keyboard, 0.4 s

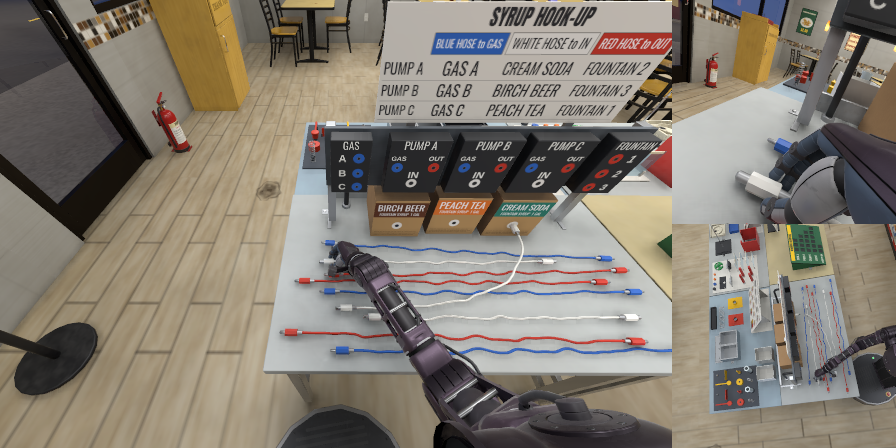R -9 645 424, -44 88 16, 0 -18 98, 14, tips 13 24 105, 20 51 106, 5 50 106, -9 34 56, -18 32 50. Base. Head -9 49. Camera 660, 0 75 66, 100 0 0

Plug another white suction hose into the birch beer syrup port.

> r7 k1 j1 x14 thumb 1 13 -3 index -1 -6 -2 middle 0 -2 -2 ring 0 0 -3 little 1 1 -3
